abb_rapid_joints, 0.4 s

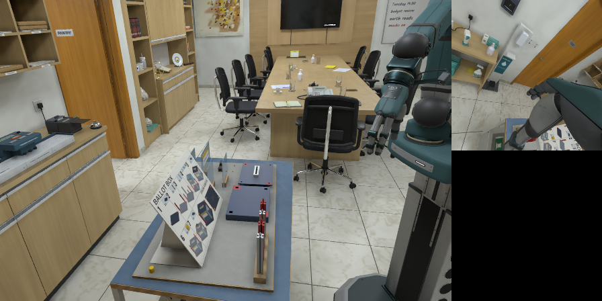R joints -35 1 108 34 1, 464 304 507, -1 1 -100, 82 57 0, 96, tips 15 -12 123, 21 106 124, 4 106 125. Torso joints 817. Base. Camera 946 911 807, -13 -90 -41, -99 16 -4
MoveAbsJ [-35.3,1.1,108.3,33.6,0.7], vmax, fine, tool0;
g_MoveTo 96.0;
Set_thumb [15.0,-12.0,123.1];
Set_index [21.2,105.6,124.3];
Set_middle [4.0,106.3,125.3];
Set_torso [816.7];
Set_base [0.0,0.0,0.0];

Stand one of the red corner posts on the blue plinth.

MoveAbsJ [-35.1,1.0,108.4,33.6,0.6], vmax, fine, tool0;
Set_base [33.5,-3.9,-14.0];
